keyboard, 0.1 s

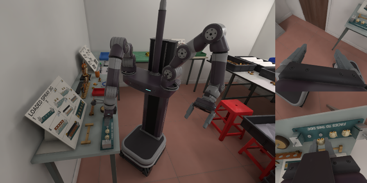R -169 586 605, -19 98 0, 20 4 -98, 26. L 324 469 513, -54 67 -52, -60 13 79, 94. Base. Camera 650, 2 51 86, 100 -4 0

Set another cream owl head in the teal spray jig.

R> f3 k1 e1 x26
